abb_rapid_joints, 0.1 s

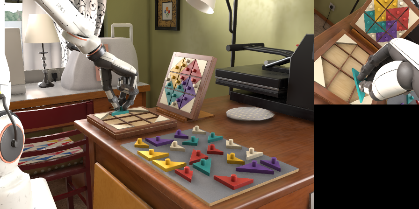R joints -52 4 115 -54 46 57, 469 385 92, 3 -2 -100, 99 17 2, 0, tips 21 58 176, 34 76 177, 8 83 178, -15 61 80, -31 59 72. Torso joints 370. Camera 89 -664 371, 44 87 -24, 89 -45 0
MoveAbsJ [-51.5,3.5,114.7,-53.8,46.3,57.2], vmax, fine, tool0;
g_MoveTo 0.0;
Set_thumb [21.1,58.2,175.8];
Set_index [33.6,75.5,177.2];
Set_middle [8.2,83.2,177.5];
Set_ring [-14.6,61.1,79.7];
Set_little [-31.2,59.2,72.2];
Set_torso [369.9];

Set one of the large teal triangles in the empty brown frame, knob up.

MoveAbsJ [-55.5,9.7,108.2,-55.1,48.8,60.1], vmax, fine, tool0;
Set_thumb [22.1,64.8,173.3];
Set_index [33.0,74.2,176.9];
Set_middle [8.1,78.6,175.6];
Set_ring [-14.6,60.8,79.7];
Set_little [-30.4,58.7,72.6];
